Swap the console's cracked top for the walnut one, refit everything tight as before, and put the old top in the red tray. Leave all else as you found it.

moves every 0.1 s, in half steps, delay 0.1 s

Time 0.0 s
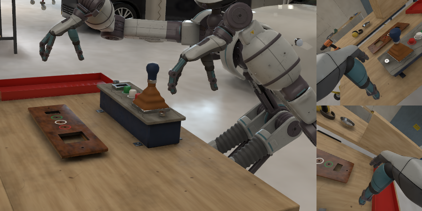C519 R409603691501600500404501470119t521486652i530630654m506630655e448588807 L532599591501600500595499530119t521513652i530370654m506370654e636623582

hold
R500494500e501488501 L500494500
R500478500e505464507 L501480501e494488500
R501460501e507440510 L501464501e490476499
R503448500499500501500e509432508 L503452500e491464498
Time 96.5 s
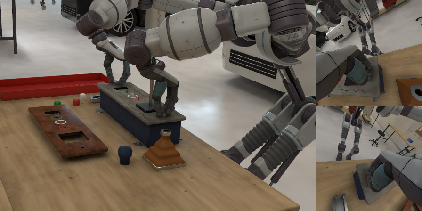C519 R463625696500600499600500493013t522537652i533570654m506572654e481547789 L511625605501600499449500414015t519460653i529426655m506424654e598536570

R497498497503392503500 L499498501502396504500
R498498496503394503500e508468418 L499498501502396504500
R500498494503400503500e513452430 L497498500502400504500
R500498494503406503500e510470457 L497498500502408504500
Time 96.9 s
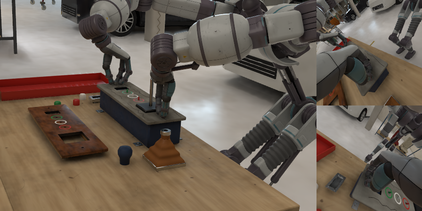C519 R463625696501600499576500566013t523537652i534569654m506572654e483541773 L511625606502600500525499403015t520460653i529426655m506424654e621540565

R500498494503414503500 L497498500500418503500
R501496496501426501500 L496498499499428504500
R501498496501434501500 L496498499499434504500
R503498494501438501500 L497496497499438504500
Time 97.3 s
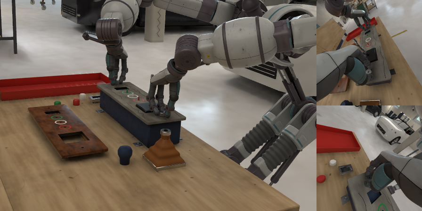C519 R462625696500600499531501595013t523537652i534569654m506572654e483539771 L511625607501600500571499430015t520461653i529426655m506424654e632541565

R503496494501442501500 L497496497499446501500e517462511
R504496496500448500500 L497498497499452501500e502432518
R503498497500452500500i495478490 L497498497497454503500
R503496497500452500500 L498498496496454502500e489438520
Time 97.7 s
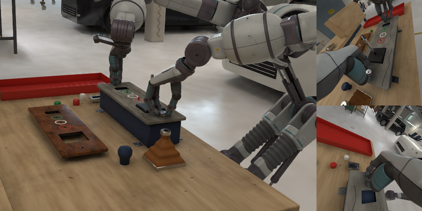C519 R462625696500600500484500599013t523538652i534570654m506572654e484535773 L510625607501600501595500470015t521461653i529426655m506425654e636528568

R504496496500450500500 L498498496497452500500e499488504
R507498495500448500500 L498498496497448500500e505534488
R507496495500446500500 L498498496497446500500e504554481
R507496495500444500500e507476534 L498498496499446501500e492548485
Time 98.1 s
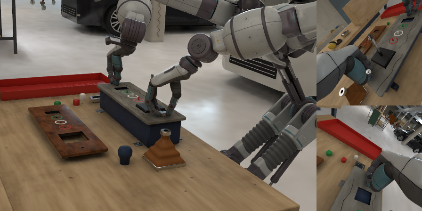C519 R462625696500600500449500586014t523538652i530571655m505572654e485532778 L510625607501600501600499508015t520461653i529426654m506425654e636532567

R507498498500436500500e506476544 L498498496499438501500e472514495
R507498498500426500500 L498498496497428500500
R507498498500420500500 L498498496496422499500
R507498501499414499500e509492585 L498498496496414499500
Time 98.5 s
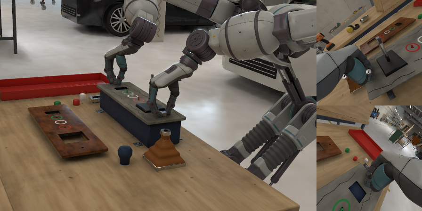C519 R462625695500600501414499551014t523538652i530571655m505572654e486528789 L510625607500600502584499554015t520461653i529426654m506425654e626529568

R507496501499406499500 L498498496499408499500
R507498501499400499500e516506610 L498498496499402499500
R509498502499396499500 L500496494497398497500
R507498504499402499500e521516601 L501496496496404496500
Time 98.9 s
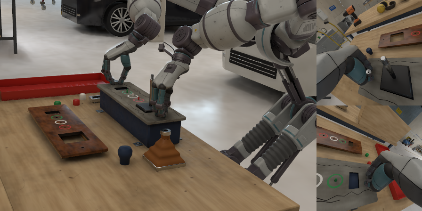C519 R463625695500600501402500482014t523538652i530571655m505573654e489529810 L509625606499600502528498596015t520461653i529427654m506425654e601518576

R506498505499412499500e522508583 L500498497497412497500
R506498505499420499500e518510563 L501496496498422496500
R503498506499432499500e515504546 L503496497498434496500
R503498506499444499500 L501498499500444497500t506467487
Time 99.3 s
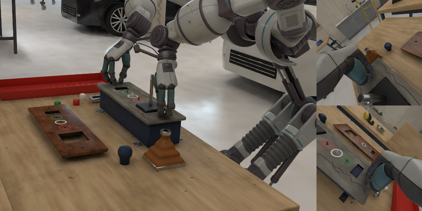C519 R463625695500600501432501427014t523538652i530571655m505573654e492530823 L509625606499600501466499594015t520461653i529427654m506425654e586517583

R503498506499448499500 L501496499499448499500
R500498506499456499500 L501496499499456499500
R499498504500476500500 L503498500500476497500
R499498504500492500500
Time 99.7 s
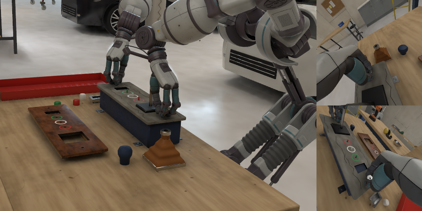C519 R464625695500600500461500408014t523538652i530571655m505573654e493532825 L509625605499600500435500576015t519461653i529427654m506424654e581517585

hold
L501496501
Rt501517495i499485495m501493498 L501496501500502500500t504480494i500512496m500507497
R499498504500504500500t500503499i500497499m500499499 L501498501500504500500t501497499i500502499m500501499
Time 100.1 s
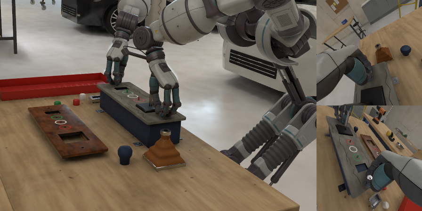C519 R464625695500600500462500407014t523538652i530571655m505573654e493532826 L509625605500600500434500576015t520461653i529427654m506424654e581517585

R499498504500506500500t500499500i500501500m500501500 L501498501500506500500t500501500i500499500m500499500
hold
R500500503500502500500t500499500e503490497 L500500503500502500500t499500500i499500500m500499500
R500500503500502500500t500499500i500499499m500501500e503488497 L500500503500502500500t500500499i499500500
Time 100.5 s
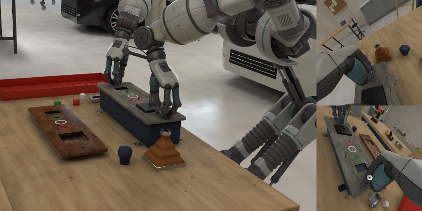C519 R463625695500600500460500409018t523536652i530575655m505575655e493531826 L509625605500600500437500577019t520464653i530425655m505423654e581517585

R500502503501510501500t500496500i499502499m500504500e499504499 L500500503500510500500t500503500i500497500m500496500
R501502501501532501500t500493500i499510499m501511499e493526505 L500500503500532500500t501507500i500491499m501492500
R500502500500550500500t499495501i499511499e487548505 L500500503500550500500t501505500i501490499
R499498499500556500500t499498501i500510499m500505500e484552499 L499498501500556500500t501502500i501494500m500497500
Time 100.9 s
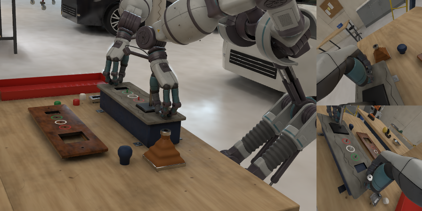C519 R464625695500600500450500414026t522532652i530578654m505580654e493533826 L509625606500600500446500584027t520467653i529421655m506418654e582517584

R500498497499564501500t499501501i500502500 L500500500500562500500i500499500
R498498496499576501500 L501500499500574500500
R501498496500584500500t500502500i500497501 L503500500499584501500i500501500e582514461
R501498496501594501500 L503500500500596503500
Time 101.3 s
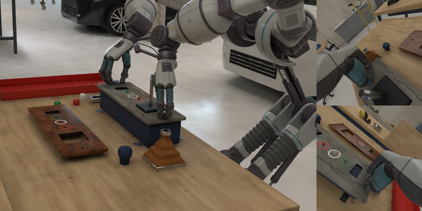C519 R463625696501600499411500455034t521531653i529586654m505585654e488540819 L509625606501600500500500600033t521469653i529415654m506415654e596517578

R501500496501602501500e476484388 L503500500501602501500
R501502496503602500500 L503500500501600501500
R500500497504596501500 L504502501501596501500
R499502499504588501500e489498400 L501500501501590501500
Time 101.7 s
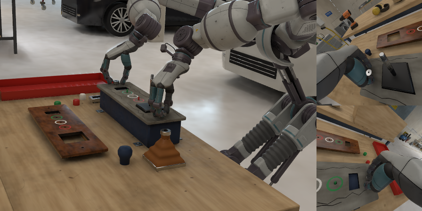C519 R463625695500600498404501528032t522532653i529584655m505585654e483539797 L509625606501600500568499573033t521469653i530416654m506415654e621527569

R500502500504582498500e499476407 L501500501501584501500
R500500500503578497500e511448409 L503500500503578503500e577544487
R500498500503568500500e514450423 L503500497503568503500
R500498500503558500500e510470442 L501498499503558503500
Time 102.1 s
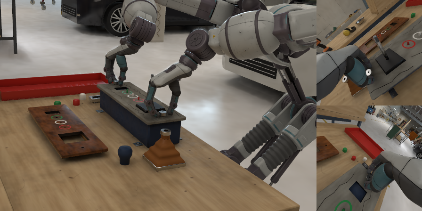C519 R463625695500600499437501578032t522532653i529584655m505585654e485532780 L510625607501600499598499520033t521469653i530416654m506415654e636536566

R500500500501554499500e512472446 L500500500503554500500
R497500500501554499500e512474451 L499500499503552500500
R499500501501554499500 L500500497503552500500
R500500500500552497500 L500500497501552499500e500530492
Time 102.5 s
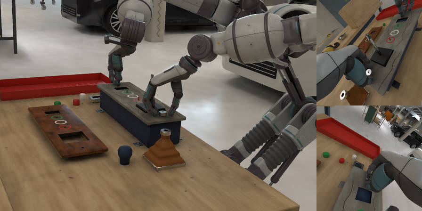C519 R462625696499600500475500597032t522532653i529584655m505585654e486529771 L510625607500600499598500479033t521469653i530416654m506415654e639537566

R500500500500552497500 L499500499501552499500e491546489
R500500500500552500500 L500502497501552499500
R500502500500556500500 L500500497503556500500
R499502501500562500500e496518496 L501498499501564499500
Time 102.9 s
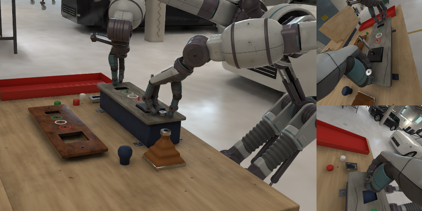C519 R463625695499600500515500599032t522532653i529584655m505585654e485533769 L510625606500600499582499442033t521469653i530416654m506415654e636544564

R497500503499566499500 L500500500501568499500
R499500501499574499500 L499500499501574499500
R500502503499584499500e491522522 L499502499500584497500
R500502503499592499500 L499502499500594497500
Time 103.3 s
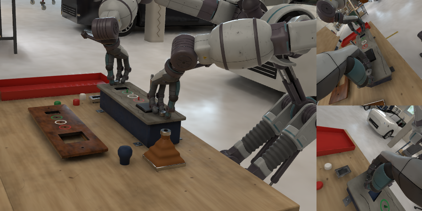C519 R463625696499600500564501577032t522532653i529584655m505585654e484537771 L511625606499600500540500409033t521469653i530416654m506415654e622542565

R500500503499600499500e492512550 L497500500500602497500
R500500503497606497500e492518574 L497500500500606497500
R500500503496608499500 L497500500497608497500
R502502504496608499500 L499500499496608496500
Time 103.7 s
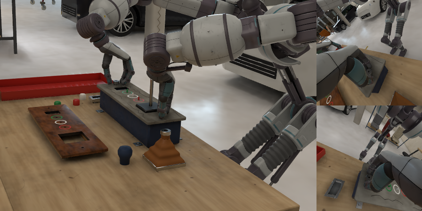C519 R463625696499600501599501511032t522532653i529584655m505585654e482540785 L510625605498600501465501406033t521469653i530416654m506415654e599539569

R501498501497608500500 L497498500496608496500e403472541
R501500501497608500500 L499500499497608497500
R501500501494608500500e528460602 L499498499496608499500
R504498501493590502500 L499500499494592497500
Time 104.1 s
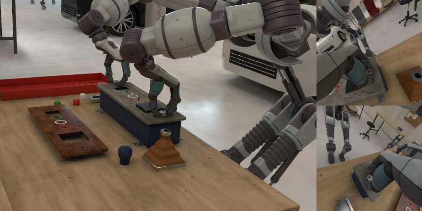C519 R463625696500600502576501435032t522532653i530583655m505585654e486534806 L510625605499600502408500461033t521469653i530416654m506415654e584534576

R504498501496548502500 L499498499494550497500
R501500499496514502500
hold
hold
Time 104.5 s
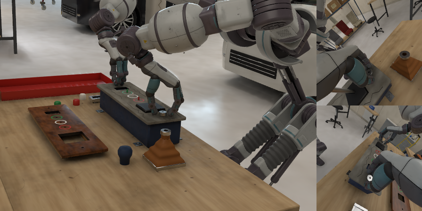C519 R463625696500600500551500414032t522532653i529584655m505585654e489531812 L510625605500600500400500493033t521469653i530416654m506415654e581533578

hold
L501498501500500500500
R502500504 L503498503
hold
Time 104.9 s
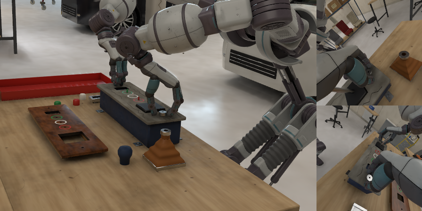C519 R463625696500600500552500414032t522532653i529584655m505585654e489531812 L510625605500600500400500492033t521469653i530416654m506415654e581533578

hold
L499500501
hold
Rt500501500i500498500 Lm500501500
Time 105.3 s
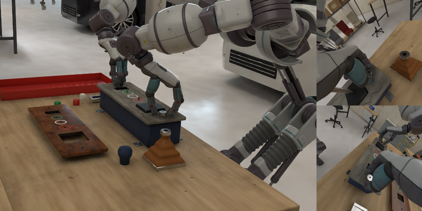C519 R463625696500600500552500414032t522532653i529584655m505585654e489531812 L510625605500600500400500492033t521469653i530416654m506415654e581532578

R500500500500498500500t500504500i500495500m501496500 L500500500500498500500t501496500i500503500m500505500
R500500500500494500500t500505500i500494500 L500500500500496500500i500504500
Rt500505500i500494500m500495500 L499500499500496500500t500496500i500504500m500505500
Rt500504500i500494500m500495500 L499500499500496500500t500497500i500504500m500505500
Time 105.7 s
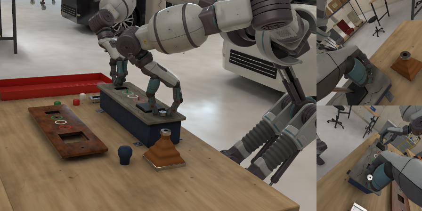C519 R464625696500600500554500416022t522536653i529578655m506581654e489531812 L510625605500600500400500490025t521465653i530419654m506420655e581533578

R499500499500498500500t500504500i500494500m500495500 Lt500497500i500504500m500505500
Rt499499500i500499499m500495500 Lt500497500i500501500m500505500
Rm500495500 Lt500499500i500499500m500505500
R497500500500496500500t500509498i500492498m500499499 L500500500500496500500t500495499i500504499m500502499
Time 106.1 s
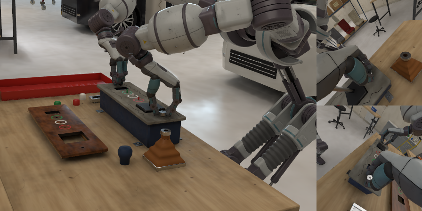C519 R464625696500600499555500416020t522536654i530576655m506576655e488532812 L510625605500600500401500489020t521463653i530421655m506425655e581533578

R497500500501462501500t501517495i500487497m500497498 L500500500500462500500t501487496i500509497m500504497
R496500502503420500500t502524493i500483495m500494497 L501500499500420500500t501489497i500507498m500503498
R496502499503398500500t502524492i499482493m500492496 L501502499501398501500t501488497i499507498
R497500497503392500500e479528396 L503500500501392501500t501486496i499508498m501503499
